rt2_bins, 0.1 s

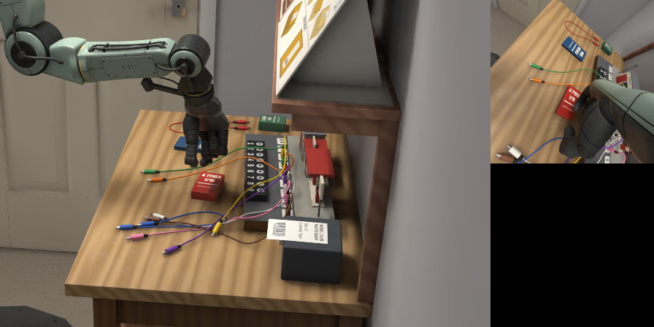R 519 -139 81, -3 -40 -92, 43 82 -37, 21, tips 22 28 129, 23 85 130, 7 52 89, -13 48 79. Camera 402 -1720 866, 12 89 -44, 99 -11 5

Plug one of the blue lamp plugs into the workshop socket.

0 113 113 125 141 138 130 208 128 128 128 128 128 128 128 128 128 128 128 128
